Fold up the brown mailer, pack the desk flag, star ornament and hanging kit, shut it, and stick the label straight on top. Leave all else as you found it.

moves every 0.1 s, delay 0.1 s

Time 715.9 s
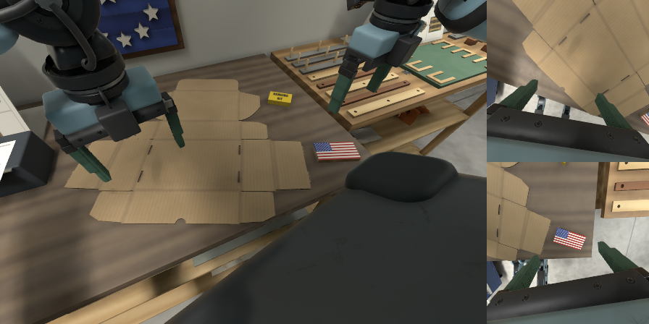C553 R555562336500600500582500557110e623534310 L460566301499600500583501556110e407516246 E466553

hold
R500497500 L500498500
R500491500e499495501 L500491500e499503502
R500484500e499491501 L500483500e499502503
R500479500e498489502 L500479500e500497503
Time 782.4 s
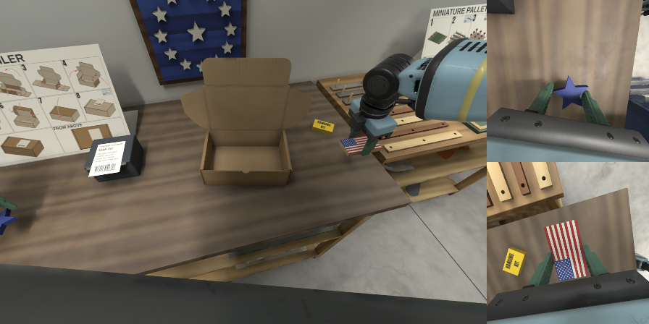C552 R580607349517598505526501403055e609529284 L364612296517599500500500400054e353551220 E504553

R442485494499466501500 L537485524500486500500
R441490496500466500500e476493513 L538485524500485499500
R440495499500465500500e471495515 L537486525500485499500
R440498502500465501500e469500516 L537487525501486500500
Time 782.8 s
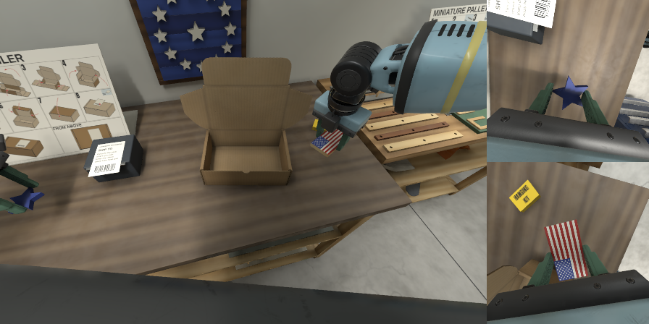C552 R555600346513598512571500429055e601525287 L379604306517599503522499402054e352547230 E504553

R439500504499466501500 L538488525501486500500
R441503504500467501500 L539489525500485500500
R445512503500469501500 L539492525500485500500
R454525503500473500500e467517511 L540495524500485499500e511483536
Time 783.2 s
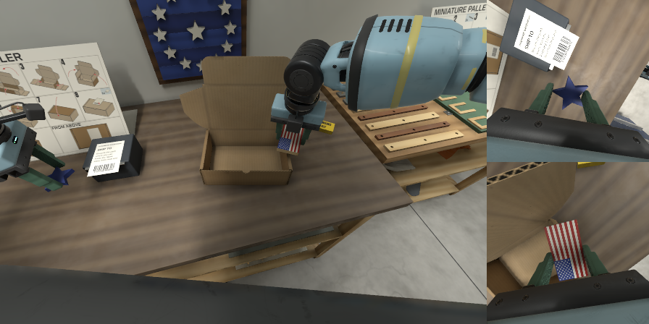C552 R529600347505599517597500475055e586526294 L396598317515599507543500410054e355541244 E504553

R473542502500484500500e477525508 L540497524501485499500e514483537
R491554501e487529505 L540499525501485500500
R501549499 L540502524500485500500
R502529500501500500511 L540503524500486500500
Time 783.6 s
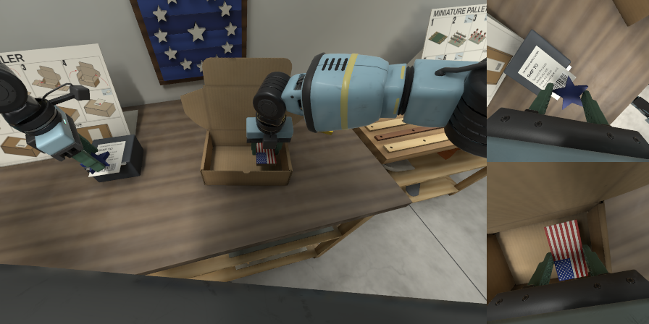C552 R516617348500599516600500501055e576538298 L414598328513599511562500422054e361534261 E504553

R501514500 L540504523501486500500
L541505523501485499500
L541505522501485499500e530492535
R500495499 L542505520500486500500e533492534
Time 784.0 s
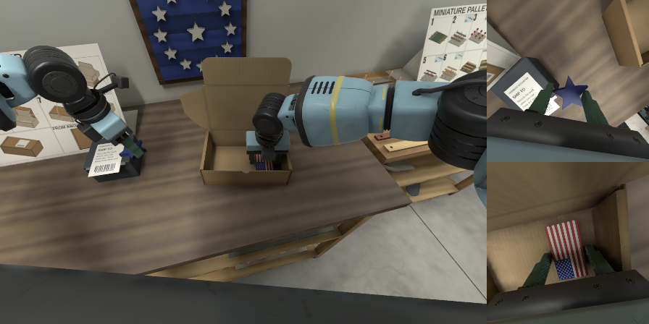C552 R516625348500598517600500501066e575542298 L432599338511599513578500437054e372531278 E504553

R500473498 L543503518500486500500e535494532
R502450496500501501500 L544503515500485500500e537497530
R511441497502502500500 L545501513501485500500e537495526
R522449496502503499500 L545502511501486500500
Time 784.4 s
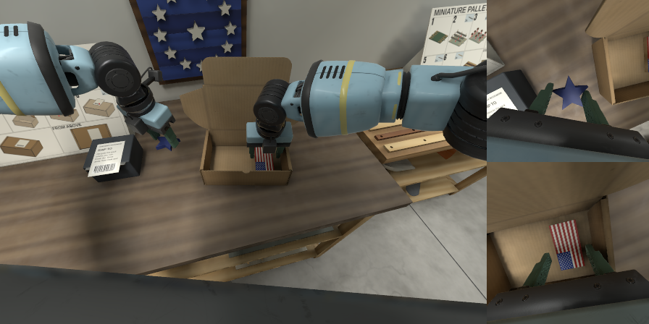C553 R516614347500598518600500500066e577535297 L450601346507599515590500456054e388528292 E504553

R540468496504505499500 L545501511501486500500
R556487498506507499500e547486481 L546501511500486499500
R564497498507508499500e547490478 L547501510500486499500
R563499500507508498534e543494477 L545501510500486500500
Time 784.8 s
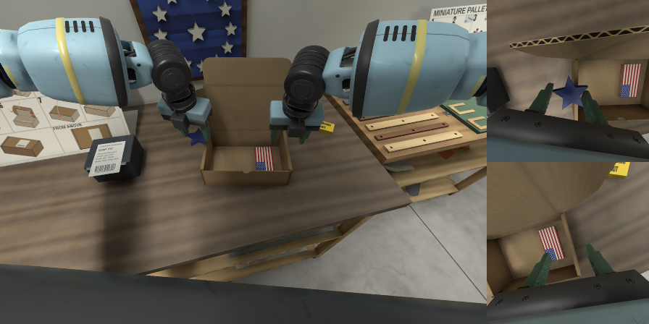C552 R533599345503597524600499493066e593525291 L470602351504599516597500477054e406528302 E504553

R561502508508508498500e538500478 L542507509500486500500
R556505519508509498500e528504483 L538515508501488500500
R543510535508509498500e509509497 L524528506501493500500
R529515549508509498500 L509541502500497500500
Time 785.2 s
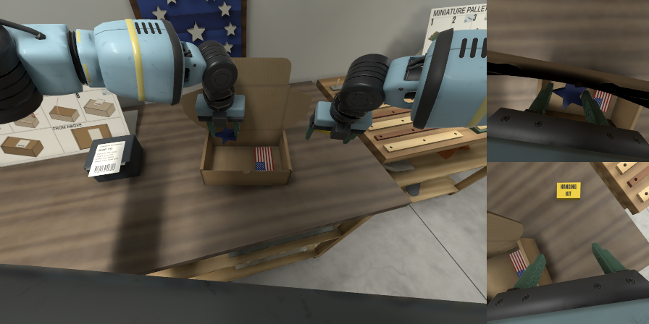C552 R559600349509593535598499480096e609524282 L489605355500599517600500497054e425531307 E504553

R518517557508508498500 L500542501e507521502
R512516559508508498500 L499536500e505517501
R511516556508507498500 L500526500e503513500
R510516552507507498500 L500519499500500500511
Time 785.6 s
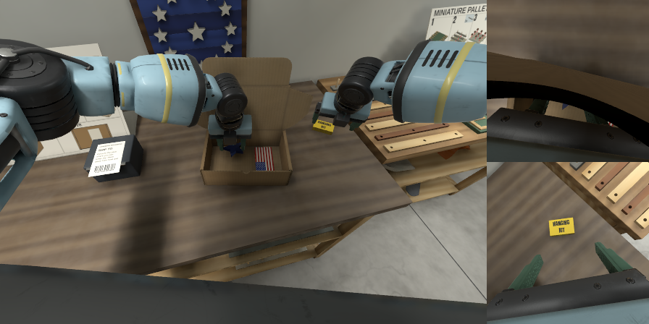C552 R569606372516589544594499467100e602532288 L491622356500599517600500500054e430540309 E504553

R506509536505505499500 L500509501
R501505514
R499500503
hold
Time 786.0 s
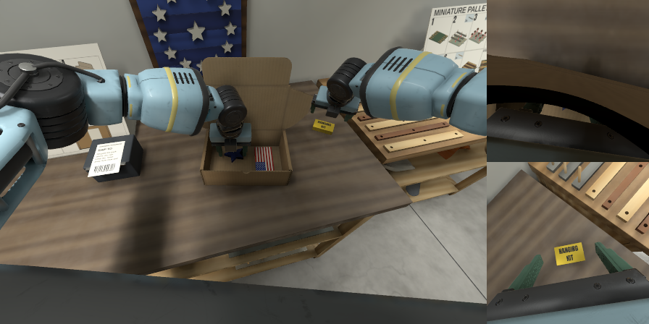C553 R573611387521585548592500460100e591541294 L491627355500599517600500500065e431543308 E504553

hold
hold
L500481498
L500455496
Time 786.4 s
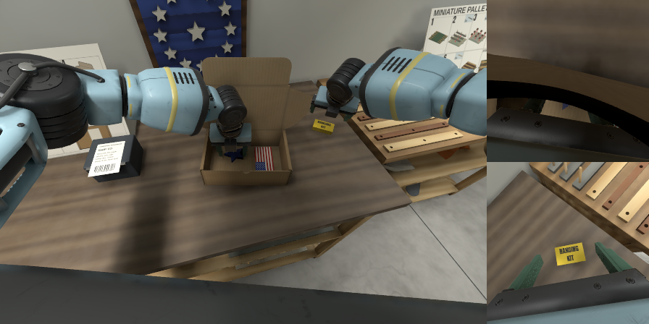C552 R572611388521585548592500460100e591541294 L491627355500599517600500500065e431543309 E504553

L494440495502504498500e480463496
L487441494503510497500e468462491
L475455494505518495500
L464471493507526492500
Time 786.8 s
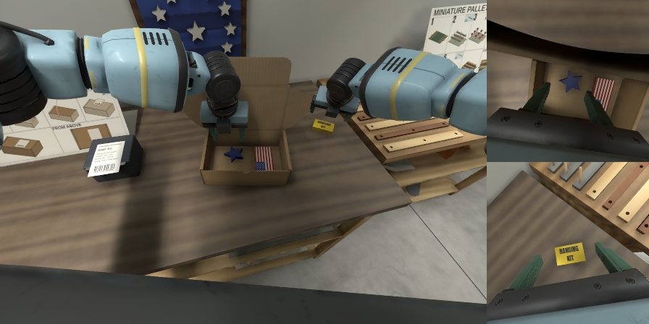C552 R572611388520585548592500461100e591541294 L489604353504598520600498493065e422529307 E504553

L458481493509530491500
L458484493510531490500
L459485493509530491500e440510465
L459486494509530491475e450512465
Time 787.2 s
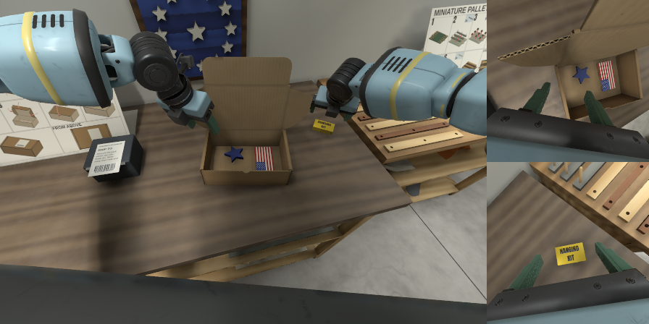C552 R572611388521585548592500461100e591541294 L472594350526593526587489451065e394529296 E504553

L464486498509530491500e459521468
L468487502509530491500e470531475
L476487510509530491500e486532488
L485488520510530491500e501526501
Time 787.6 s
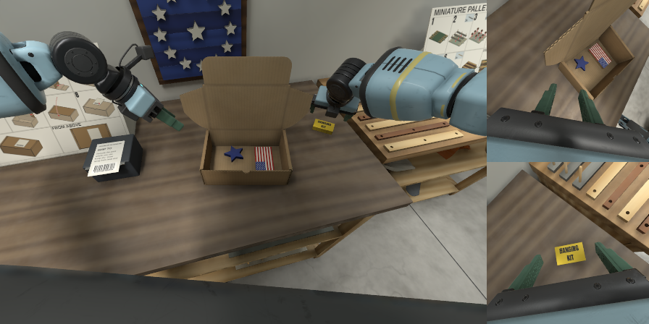C552 R572610387521585548592500461100e591541294 L456587349550584521555488417040e375537282 E504553

L492490527509529491500
L499491530508526492500
L504492531508524493500
L504494522506516495500
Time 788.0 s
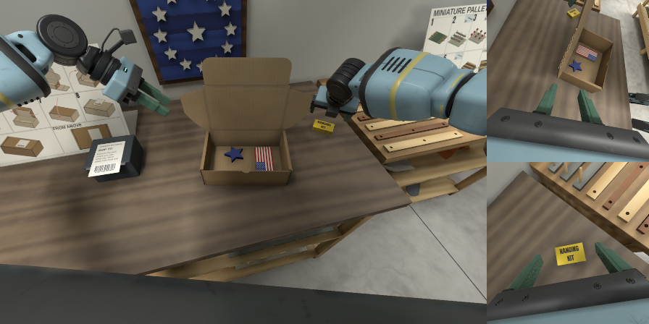C552 R572611388521585548592500460100e591541294 L452582360567574507515496401040e381546288 E504553

L502498508503506498500
hold
L499500500
hold
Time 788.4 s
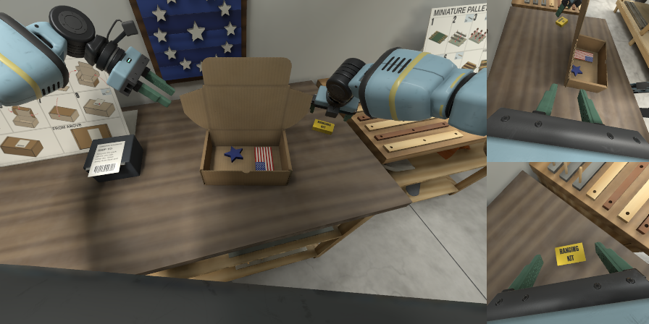C552 R572611388521585548592500460100e591541294 L453581365571571500500501400040e387548293 E504553

hold
hold
R500516501494502502500
R500533503489503504500
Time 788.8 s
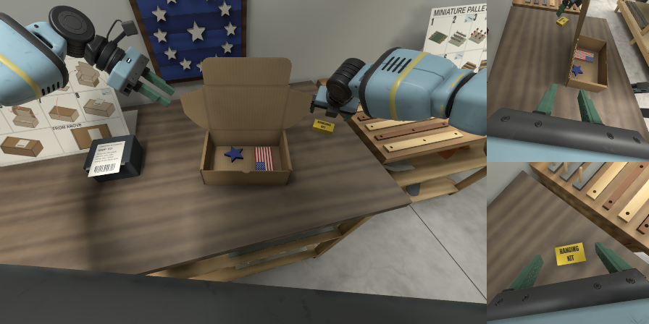C552 R572611388521585548592500460100e591541294 L453581366571571501500501400040e387548293 E504553

R499535502491502504500
R500525500496501502500
R501514499
R500508499
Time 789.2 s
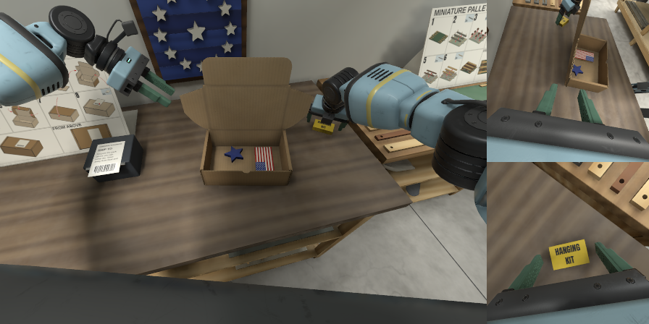C553 R572623388518591537591500458100e581552296 L453581366571571501500501400040e387548293 E504553

R500503501500500500500
L500500500
R500501500
R500501499500500500460
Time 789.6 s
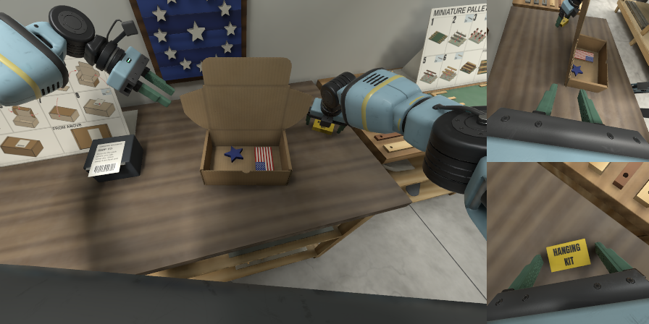C552 R572626389517591537591500458100e580554296 L453581366571571501500501400040e387548293 E504553

R500500500500500500460
R500500500500500500460
R500500500500500500474
hold
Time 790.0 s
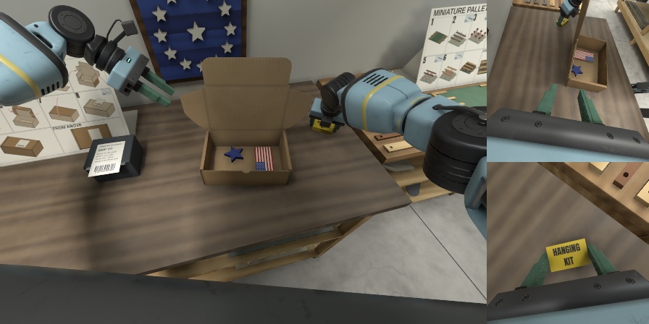C552 R572626389517591537591500458069e580554296 L453581366571571501500501400040e387548293 E504553

hold
hold
hold
R499475496e513477499
R497452490499499500500e526460496
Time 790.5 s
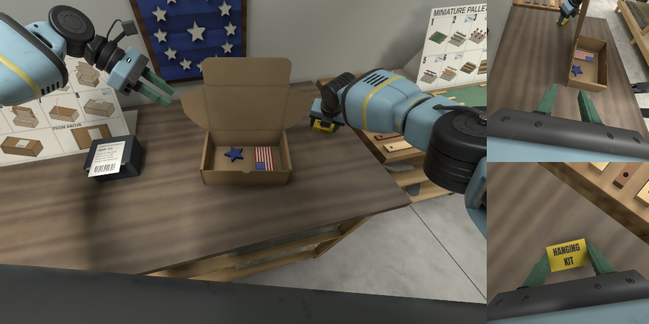C552 R572625388517591537591500458068e580554296 L453581366571571501500501400040e387548293 E504553

R495453479498497501500e533460491
R491472466497496501500e535469487
R490478460497496501500e534471484
R487482451496495501500e533473481
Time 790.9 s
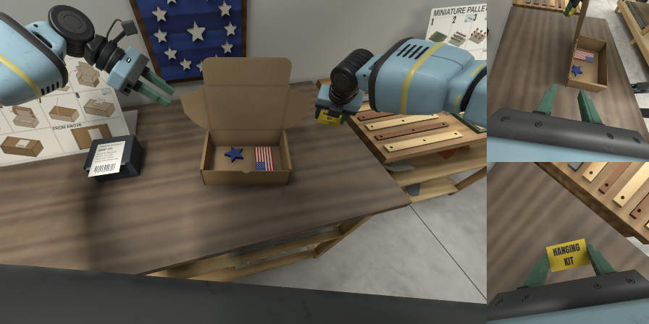C552 R569608377515592536592499462068e593538293 L453581366571571501500501400040e387548293 E504553

R484481446496493501500
R481482444496493501500
R473485449495493501500
R461488459495492501500e498486499
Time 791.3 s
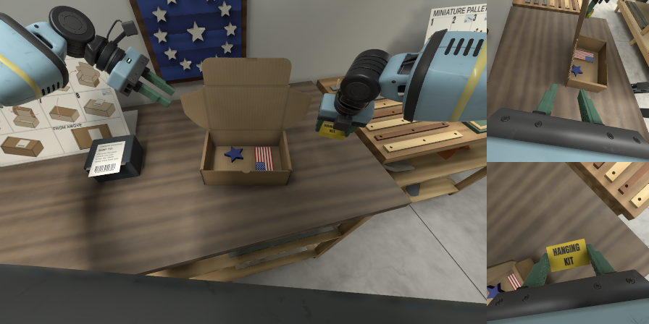C552 R562601354511594532596499471068e607528285 L453581366571571501500501400040e387548293 E504553

R449492471495492501500e482489509
R442497482495493501500e469496518
R439500490496493501500e461499520
R439501494496493501500e458501519
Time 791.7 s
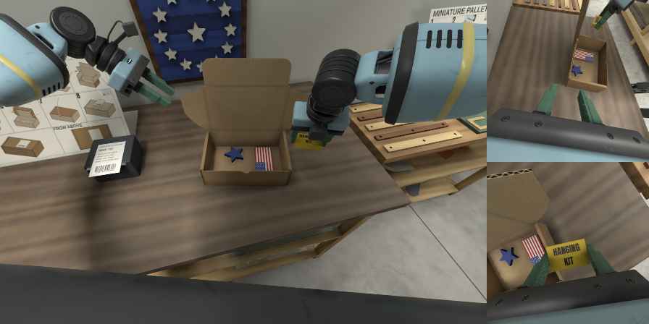C552 R539598343506596526598498482068e600524287 L453581366571571501500501400040e387548293 E504553

R439500495496494501500e456504517
R438501494497494501500e453505515
R438500494497493501500e451505512
R439501494497493501500e451508509
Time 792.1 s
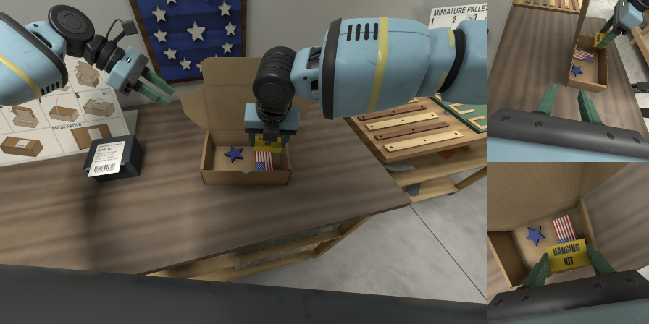C552 R512598340503598521600499492068e580525295 L453581366571571501500501400040e387548293 E504553

R446510495497494502500e456512506
R464530496498496501500
R481547498499498501500
R494550499
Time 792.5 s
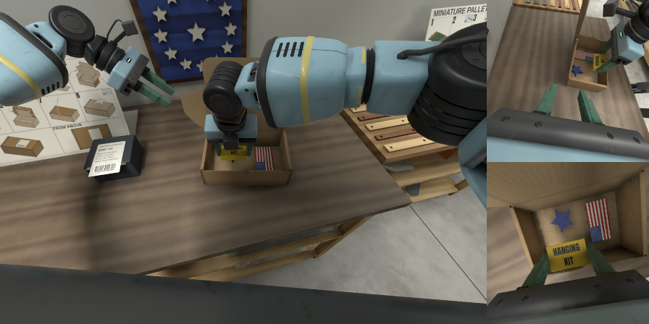C552 R492607338501599517600499500068e561531299 L453581366571571501500501400040e388548293 E504553

R499542500e494523501
R501532500e493516501
R500521500500499500511
hold
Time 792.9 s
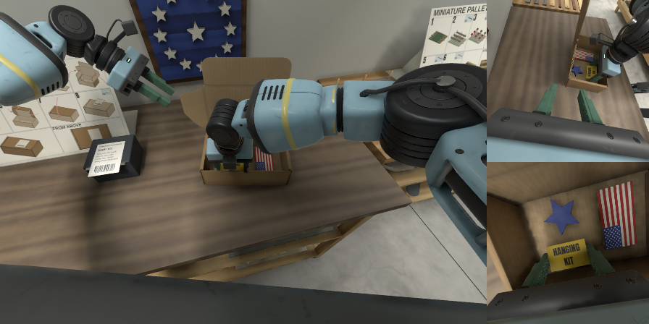C552 R491624338500599517600500500068e557542299 L453581366571571501500501400040e387548293 E504553

R501504500500500500500
hold
R500500500
hold
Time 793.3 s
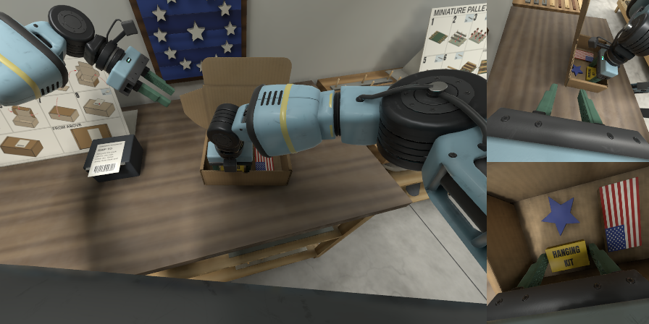C552 R492625338500599517600500500079e557544299 L453581365571571501500501400040e387548293 E504553

R500489499
R500465498
R504445498501498501500
R511440498502494502500e524463497
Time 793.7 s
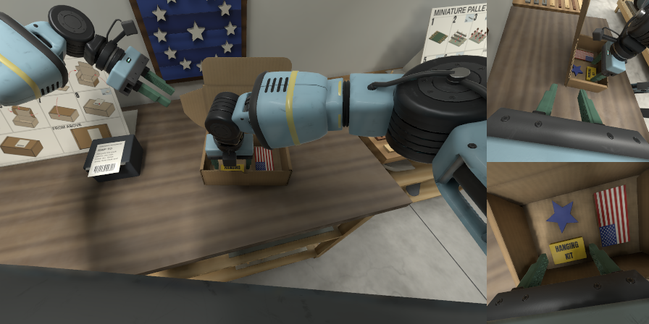C552 R492615338500598517600500501079e558540299 L453581365571571501500501400040e387548293 E504553

R524450501504487504500e539466494
R541466506507478507500
R555480509508472509500
R558485510509469510500
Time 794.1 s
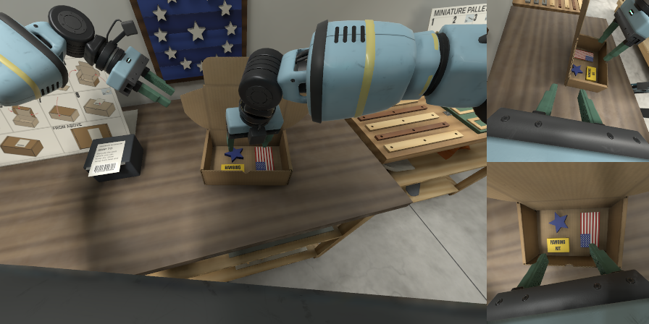C552 R505596339487596524596507526079e577526296 L453581365571571501500501400040e388548293 E504553

R556488509509469509500
R552489508509472508500e559514469
R549489508508474508500
R546489509508474508500e539527472
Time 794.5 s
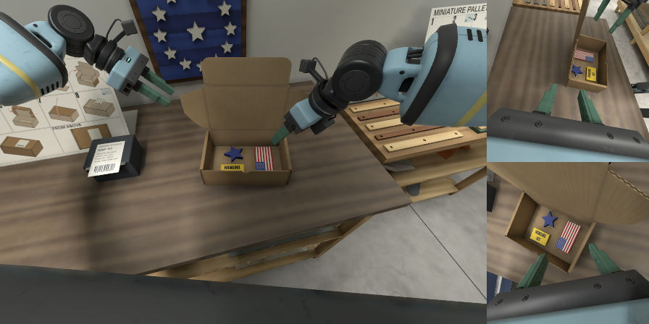C552 R529590343462589526574512566079e609532284 L453581366571571501500501400040e387548293 E504553

R546490510508473508500e530538476
R541490515508473508462e515538486
R533488522508472508500e497534501
R522488527508473508500e483525513
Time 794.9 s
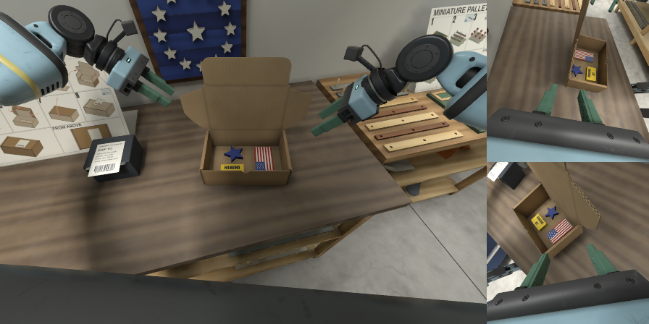C552 R548585348443580517541509591064e621546274 L453581366571571501500501400040e387548293 E504553

R508493527506479507500
R498493526505484505500
R496493526505485504500
R497493524505486504500
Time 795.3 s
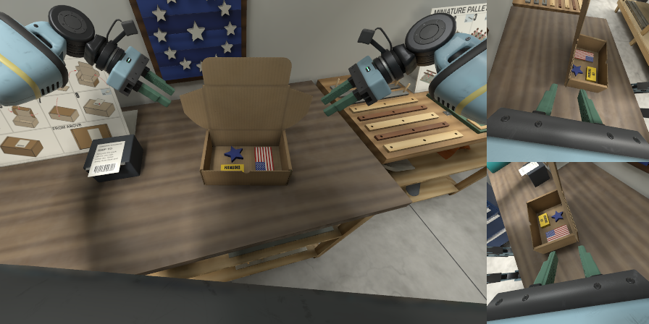C552 R552581360432573505510503599041e612552282 L453581366571571501500501400040e387548293 E504553

R497496515503492502500
hold
R500500501
R500501500500500500500
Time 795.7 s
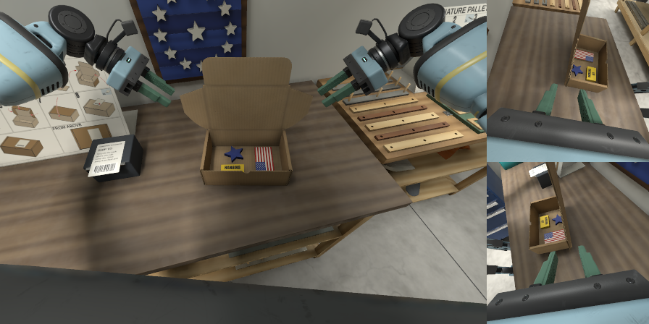C552 R551579365429571501500499600041e601550289 L453581366571571501500501400040e387548293 E504553

hold
R499501501 L501502501
R490509501 L510509501
R480518501 L520518500
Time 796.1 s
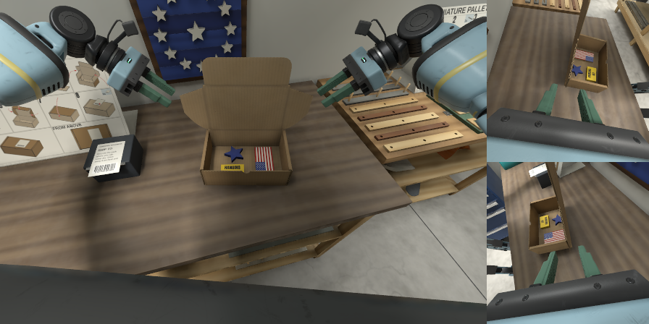C552 R551580366429571501500499600041e600550289 L453581366571571501500501400040e388548293 E504553

R475524501 L525523500
R476522501501500500460 L524522501500500500460e511507507
R484514500 L516514501
hold
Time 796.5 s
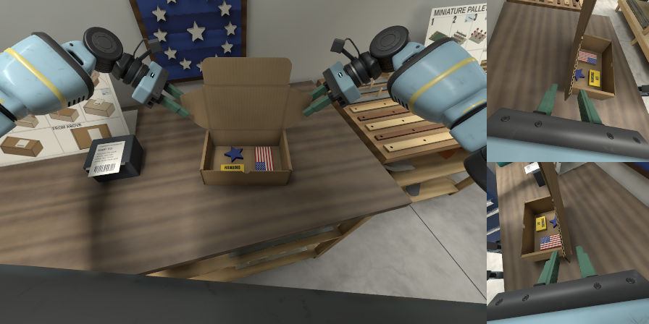C552 R540589366429571501500499600025e597555290 L464591366571571500500501400032e392552295 E504553

R499500500500500500500
hold
hold
R500500500500501500500 L500501500500499500500
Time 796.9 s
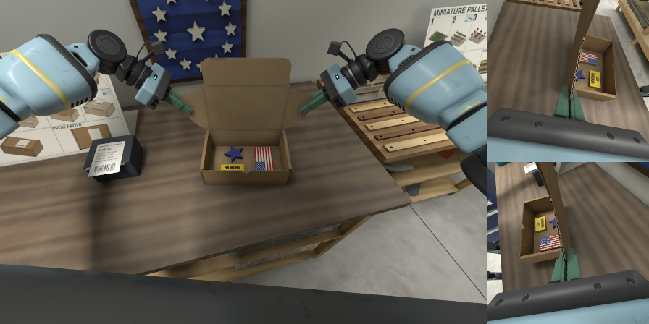C552 R540589366429571501500499600002e596556290 L464591366571571500500501400002e392552296 E504553

R500500497501508500500 L500501497501491500500
R500500493501517500500e535504480 L500501493501483500500
R499500490501522500500e539502476 L501501490501478500500
R498500489501524500500e535499476 L502501490501476500500e475486481
